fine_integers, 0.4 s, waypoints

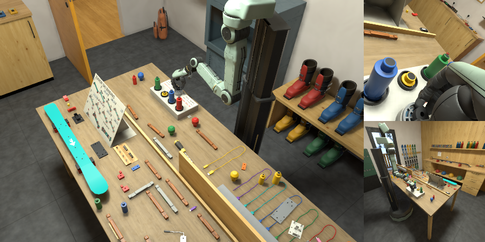R 317 -328 938, 0 0 -100, 84 -55 1, 18, tips 20 35 149, 32 72 150, 8 72 149, -14 52 68. Base. Camera 622 1339 2298, -14 -69 -71, -98 19 0
31708,-32782,93802,27592,14936,54,1842,1966,3483,14865,3151,7245,15046,795,7225,14936,-1355,5193,6783,0,0,0

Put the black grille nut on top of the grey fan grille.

31700,-32803,93697,30019,9187,80,441,2111,4843,14534,2983,6403,14778,743,6717,14758,-1354,5130,6784,-17,0,-5
